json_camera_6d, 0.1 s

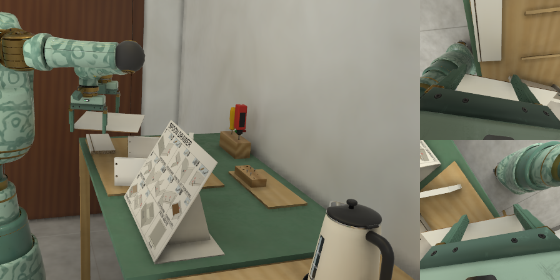R -427 -38 1648, -7 96 26, -100 -6 -5, 100. L -434 -122 1915, -8 95 31, 100 6 5, 100. Base. Camera 644, 7 -96 -28
{"right": {"position": [-0.427, -0.038, 1.648], "rotation": [0.036, 0.261, -0.965, -0.997, -0.059, -0.053], "gripper": 0.100}, "left": {"position": [-0.434, -0.122, 1.915], "rotation": [-0.032, -0.318, 0.948, 0.997, 0.063, 0.055], "gripper": 0.100}, "base": [0.000, 0.000, 0.000]}

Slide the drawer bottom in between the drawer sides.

{"right": {"position": [-0.425, -0.042, 1.656], "rotation": [0.027, 0.285, -0.958, -0.997, -0.062, -0.046], "gripper": 0.100}, "left": {"position": [-0.433, -0.119, 1.906], "rotation": [-0.031, -0.283, 0.959, 0.997, 0.056, 0.048], "gripper": 0.100}, "base": [-0.047, 0.013, -0.059]}
